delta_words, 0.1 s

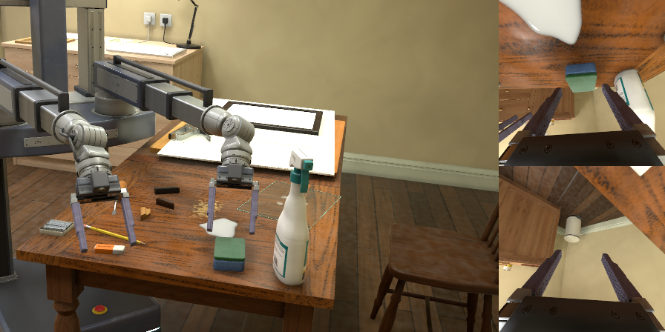R -229 515 973, 34 62 -71, 90 0 43, 80. L 1 540 1127, 0 72 -70, 100 0 0, 80. Camera 1361, 3 33 94, 100 -8 0

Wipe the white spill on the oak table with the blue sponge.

R right 0 tipaway 0 L right 0
